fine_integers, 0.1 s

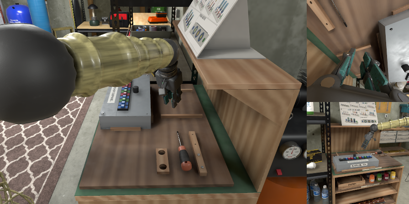R 873 -198 132, 31 25 -92, -46 88 9, 25. Camera 472 -844 558, 38 77 -50, 90 -44 1
87299,-19752,13151,-6326,26866,2496,2496

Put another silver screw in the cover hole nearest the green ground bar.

86716,-23635,13100,-9712,26106,99,2496
